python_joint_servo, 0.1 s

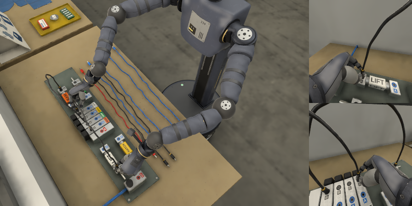R joints 82 20 -101 60 38 -43 120, 792 -110 99, 41 44 -80, 79 -62 6, 0, tips 15 37 124, 17 59 126, 7 45 63, -10 43 55, -22 42 51. L joints 72 33 -82 53 57 -29 76, 801 250 87, 35 -50 -80, -86 -51 -6, 1, tips 15 -36 124, 16 -58 126, 6 -45 62, -10 -43 55, -22 -42 50. Torso joints 670. Base. Camera 906 605 1155, -35 -40 -85, -78 63 2
right.servo_j([1.430, 0.353, -1.757, 1.049, 0.670, -0.747, 2.088])
right.gripper.move(0.000)
right.move_thumb(0.015, 0.037, 0.124)
right.move_index(0.017, 0.059, 0.126)
right.move_middle(0.007, 0.045, 0.063)
right.move_ring(-0.010, 0.043, 0.055)
right.move_little(-0.022, 0.042, 0.051)
left.servo_j([1.261, 0.577, -1.424, 0.924, 0.994, -0.515, 1.334])
left.gripper.move(0.001)
left.move_thumb(0.015, -0.036, 0.124)
left.move_index(0.016, -0.058, 0.126)
left.move_middle(0.006, -0.045, 0.062)
left.move_ring(-0.010, -0.043, 0.055)
left.move_little(-0.022, -0.042, 0.050)
torso.move(0.670)
base.move(0.000, 0.000, 0.000)

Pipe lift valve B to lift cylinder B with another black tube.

right.servo_j([1.416, 0.348, -1.756, 1.044, 0.653, -0.743, 2.099])
right.move_thumb(0.017, 0.052, 0.119)
right.move_index(0.019, 0.041, 0.119)
right.move_ring(-0.011, 0.043, 0.056)
right.move_little(-0.022, 0.041, 0.051)
left.servo_j([1.249, 0.568, -1.422, 0.907, 0.995, -0.500, 1.326])
left.gripper.move(0.000)
left.move_thumb(0.017, -0.052, 0.119)
left.move_index(0.019, -0.041, 0.120)
left.move_ring(-0.010, -0.043, 0.056)
